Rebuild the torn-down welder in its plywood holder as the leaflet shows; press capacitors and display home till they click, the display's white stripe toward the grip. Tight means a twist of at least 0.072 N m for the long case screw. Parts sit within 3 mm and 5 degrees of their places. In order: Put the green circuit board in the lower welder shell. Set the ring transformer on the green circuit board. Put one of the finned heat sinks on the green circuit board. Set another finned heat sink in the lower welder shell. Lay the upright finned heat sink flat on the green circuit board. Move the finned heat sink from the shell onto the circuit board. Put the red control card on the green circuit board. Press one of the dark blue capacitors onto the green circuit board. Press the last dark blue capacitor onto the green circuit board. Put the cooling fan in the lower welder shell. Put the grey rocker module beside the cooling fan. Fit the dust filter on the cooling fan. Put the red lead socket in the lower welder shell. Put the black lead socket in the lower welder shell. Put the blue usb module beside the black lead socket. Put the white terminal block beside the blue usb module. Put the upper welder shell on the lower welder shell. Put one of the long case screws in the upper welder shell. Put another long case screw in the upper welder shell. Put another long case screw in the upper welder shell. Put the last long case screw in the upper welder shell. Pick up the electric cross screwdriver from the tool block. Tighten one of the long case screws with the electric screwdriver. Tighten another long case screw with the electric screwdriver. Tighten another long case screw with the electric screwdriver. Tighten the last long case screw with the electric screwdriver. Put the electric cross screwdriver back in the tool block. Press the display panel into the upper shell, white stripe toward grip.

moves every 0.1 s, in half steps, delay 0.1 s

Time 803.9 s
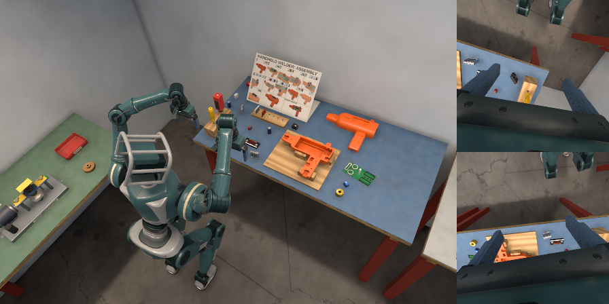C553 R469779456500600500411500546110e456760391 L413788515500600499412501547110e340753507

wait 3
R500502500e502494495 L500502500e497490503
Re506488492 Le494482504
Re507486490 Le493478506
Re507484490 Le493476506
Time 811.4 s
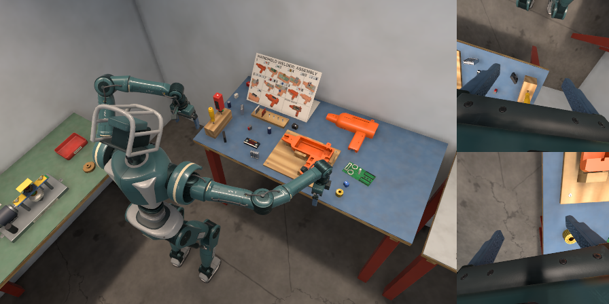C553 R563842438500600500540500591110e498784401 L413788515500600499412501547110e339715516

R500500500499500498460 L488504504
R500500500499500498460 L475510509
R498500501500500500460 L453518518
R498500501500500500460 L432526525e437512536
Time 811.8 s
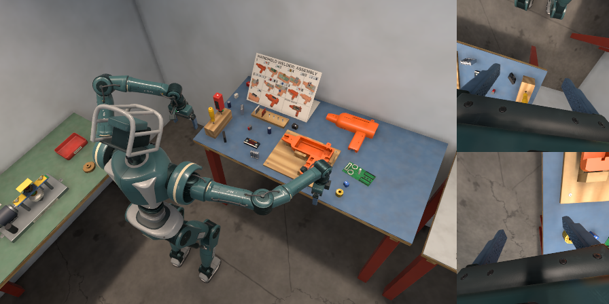C553 R563842438501600500540500591095e497784400 L410789516500600500412501547110e337715517

R500500500500500500460 L418532530
R500500500500500500460 L413534533e417526540
R500500500500500500463 L410534532e412534538
L410534532e410544539
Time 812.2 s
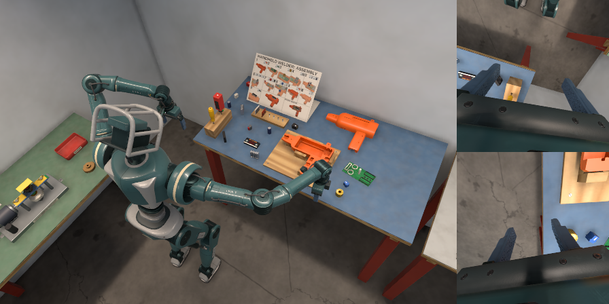C553 R562843438500600500540500591064e497784400 L394795522501600500412501547110e321719525

L410536535e407552534
L411536534e407560529
L410536532e404570524
L411534534e403582518
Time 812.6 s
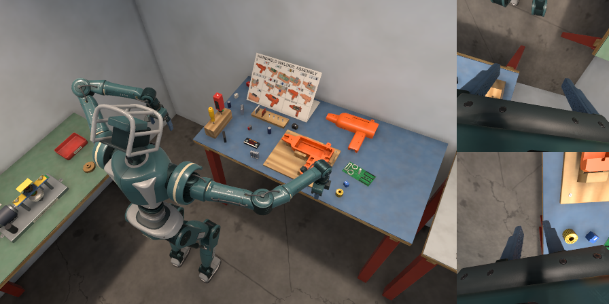C553 R562842438500600500540500591036e497784400 L372804530501600499412501547110e300730532

L410536535e401586505
L410534535e404592494
L411534534e411590482
L411534534e414596471
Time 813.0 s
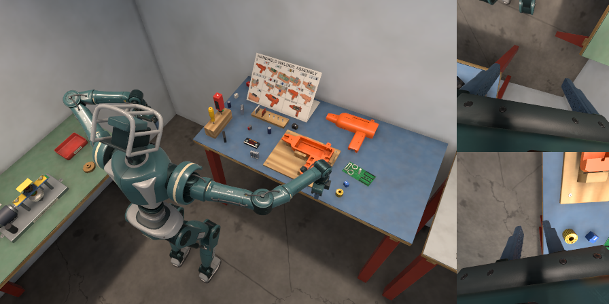C553 R562842438500600500540500591036e497784400 L353811538501600499412501547110e279749534

L410534535
L410534535
L410536535
L412538535
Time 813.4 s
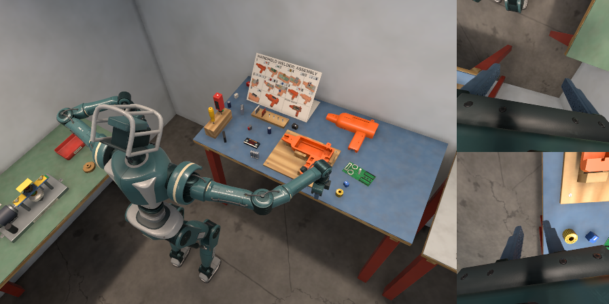C553 R562842438500600500540500591036e497784400 L336818544501600499412501547110e262769525

L420538533
L433538527
L461534516503502501500
L485528506
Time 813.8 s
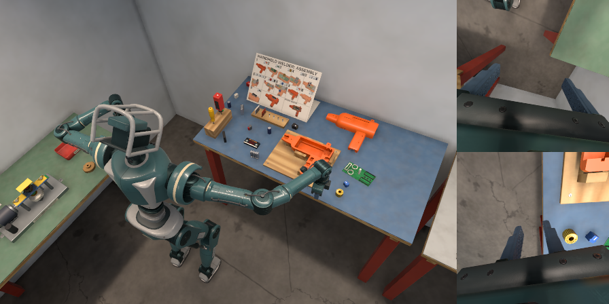C553 R562842438500600500540500591036e497784400 L317828551500600499412501547110e254784514

L498516501
hold
L501500502
hold
hold
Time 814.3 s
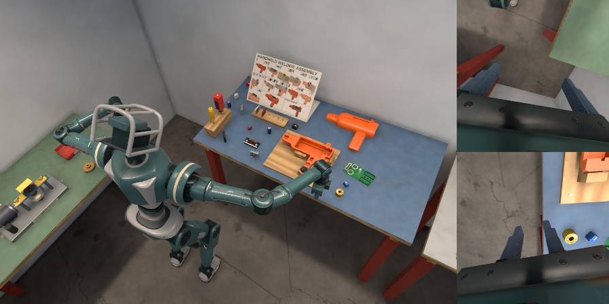C553 R562842438500600500540500591036e497784400 L317831551500600500412500548110e253786512

hold
B501499500
B502495502
B505490504
B508485506
B511480507
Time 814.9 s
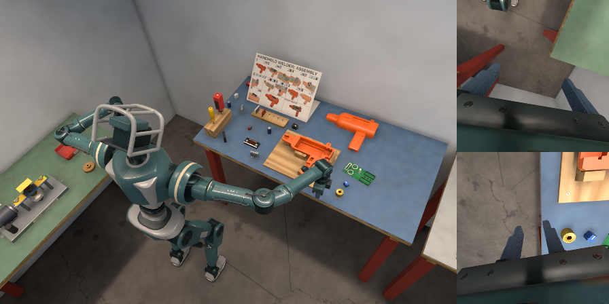C553 R564842438501600500540500592036e500784401 L317831551500600500412500547110e255786511

B514476509
B516473511
B517470512
B518467513
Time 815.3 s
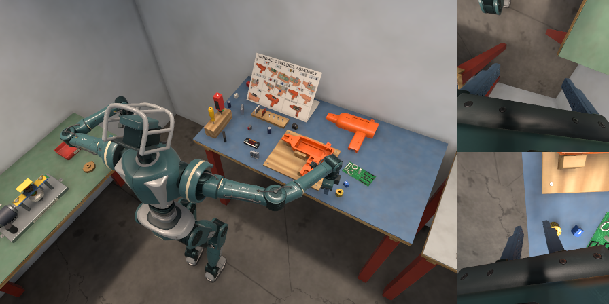C553 R574842443501600500538500593036e512784405 L325830550500600500411500545110e264786508

B520465514
B521463514
R501502502 B521463514
B521463514
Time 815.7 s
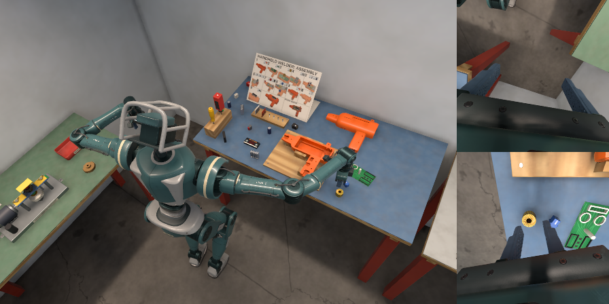C553 R593843453500600500534500594036e531784411 L339830549500600500409500541110e279786505

B520464514
B519466514
B517469513
B516471511
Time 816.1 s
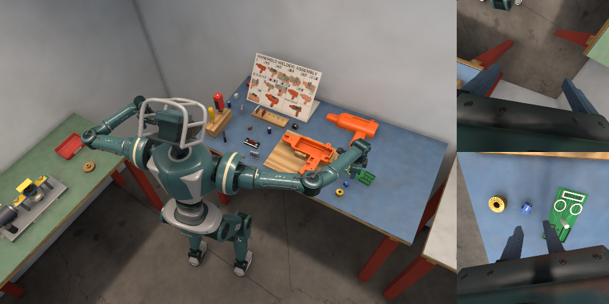C553 R610843464500600500530500595036e549784419 L353830548500600500407500537110e294786501

B514474509
B512479508
B509484507
B506489505
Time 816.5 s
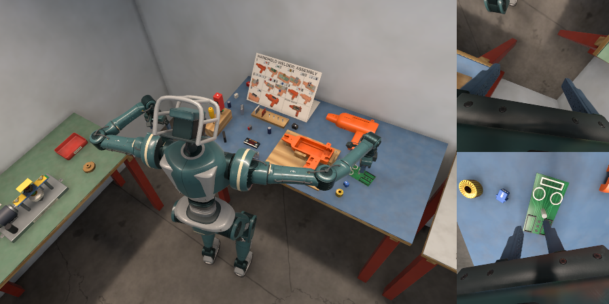C553 R622843471500600500527500596036e563784424 L362830548500600500406500535110e305786500

B503494502
hold
hold
hold
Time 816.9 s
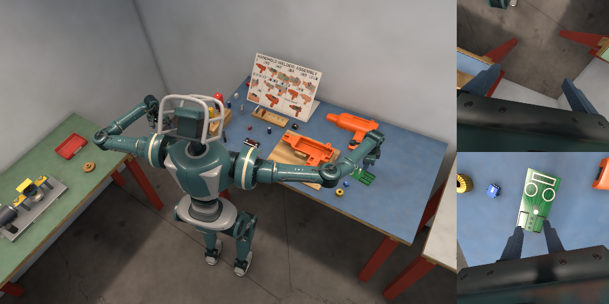C553 R625843473500600500526500597036e566784426 L365830548500600500406500534110e308786499

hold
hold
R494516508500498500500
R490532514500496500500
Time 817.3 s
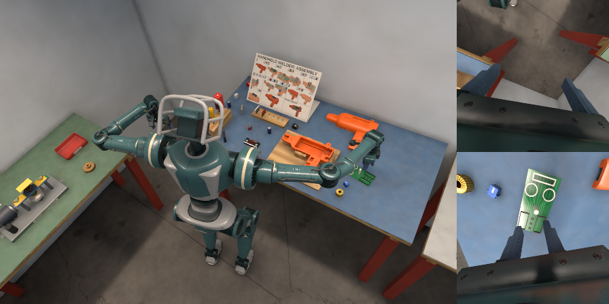C553 R625843473500600500526500597036e566784426 L364830548500600500406500534110e308786499

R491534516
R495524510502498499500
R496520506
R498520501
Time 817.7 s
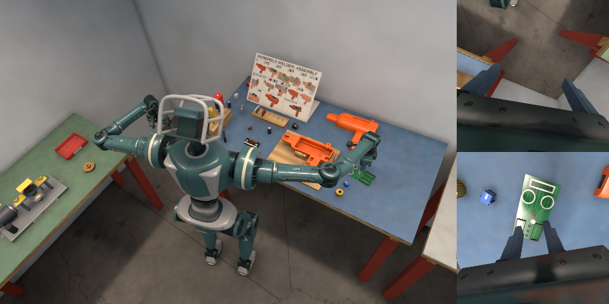C553 R623849476501600500524500597036e566785427 L365830548500600500406500534110e308786499

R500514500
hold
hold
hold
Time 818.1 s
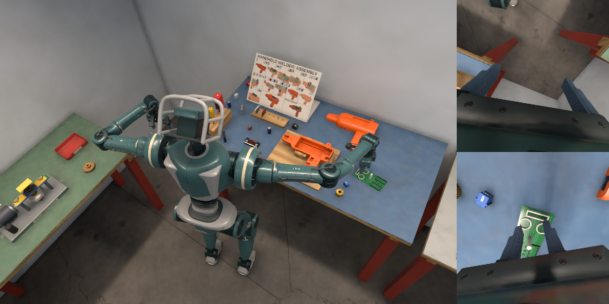C553 R623852476501600501524499597036e566786427 L365830548500600500406500534110e308786499

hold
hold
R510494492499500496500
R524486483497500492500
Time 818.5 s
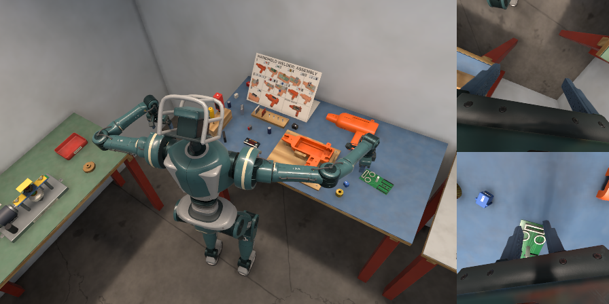C553 R623851476501600501524499597036e566786427 L365830548500600500406500534110e308786499

R544474470497500484500
R559466458495500479500
R563470455494502477500
R553482464495502480500
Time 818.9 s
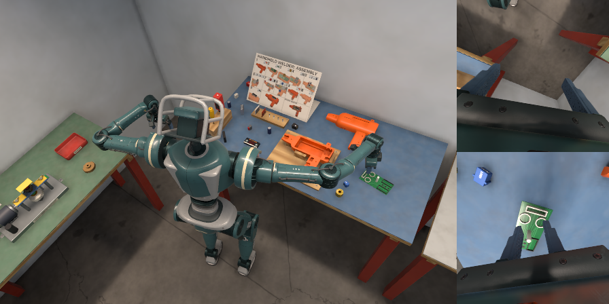C553 R632846470511599498524499597036e566784426 L365830548500600500406500534110e308786499

R534500477497500484500
R516516490496500489500
R503516497
R500508500499500498500
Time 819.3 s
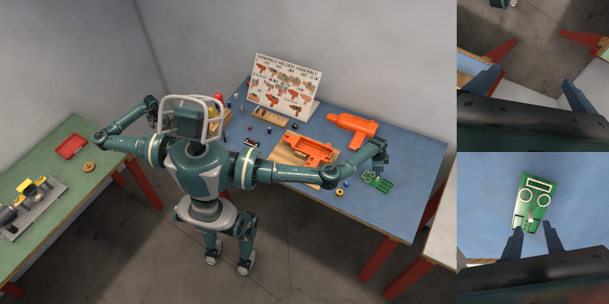C553 R639845465522597495524499597036e566784425 L365830548500600500406500534110e308786499

hold
hold
hold
R505518496
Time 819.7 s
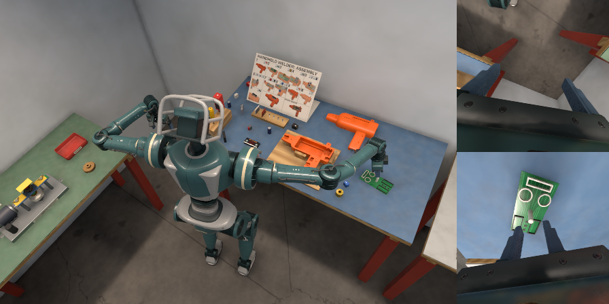C553 R639847465523597495524500597036e566784424 L364830548500600500406500534110e308786499

R512534492
R512534492
R508528493
R503528497
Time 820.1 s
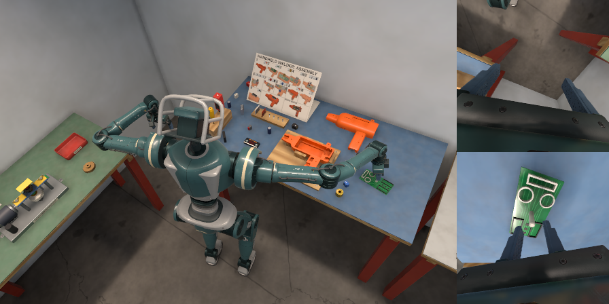C553 R641853463523597495524500597036e566786426 L365830548500600500406500534110e308786499

R502534499
R501530502
R500522500
R499510498
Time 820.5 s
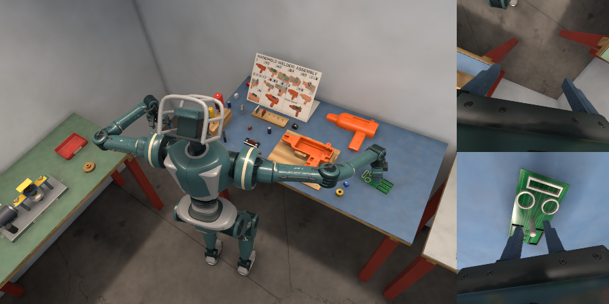C553 R642859463523597495525500597036e566788429 L365830548500600500406500534110e308786499

hold
hold
R500500500500500500465
hold
hold
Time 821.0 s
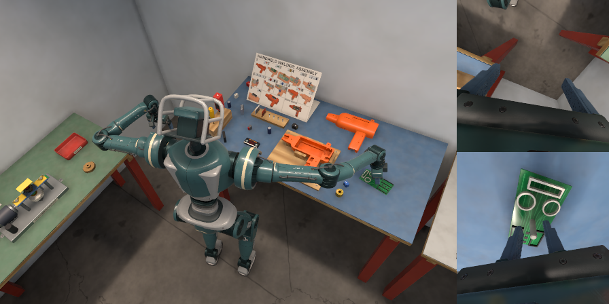C553 R642860463523597495525499597036e566789429 L365830548500600500406500534110e308786499

hold
hold
hold
hold
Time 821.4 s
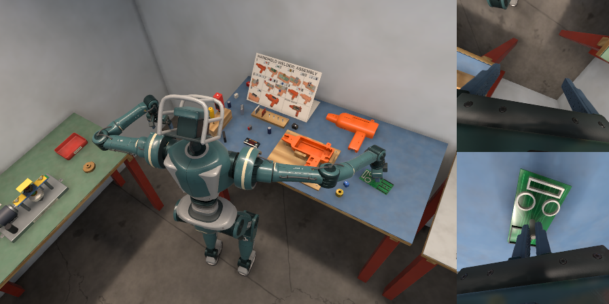C553 R642860463523597495525499597010e566789429 L365830548500600500406500534110e308786499

hold
R500488500
R498470501
R497444503500498500500
R490426508500496500500
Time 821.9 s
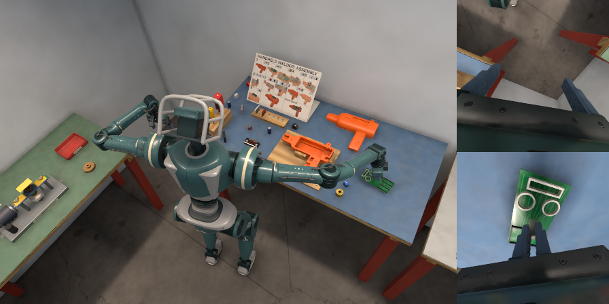C553 R641856463523597494524500597010e566788428 L365830548500600500406500534110e308786499

R468432524500496500500
R444446539500496500500
R425466552500496500500
R416482557500496500500
